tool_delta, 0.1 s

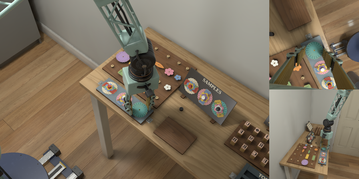R 7 1144 729, -2 100 2, -96 -2 -29, 68. Base. Camera 1185, -1 81 58, 100 1 0

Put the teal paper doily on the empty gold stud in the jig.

R500500501500499500510 B500500500
